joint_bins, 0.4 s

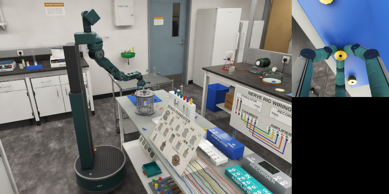R joints -41 37 49 9 -48 166, 498 377 26, 0 0 -100, -63 -78 0, 19, tips 0 -17 152, 15 9 152, -16 10 152. Torso joints 723. Base. Camera 251 -1790 875, 12 92 -38, 99 -14 -2

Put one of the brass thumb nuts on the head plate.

141 121 169 134 93 120 7 128 128 128 128 128 128 128 128 128 128 128 128 128
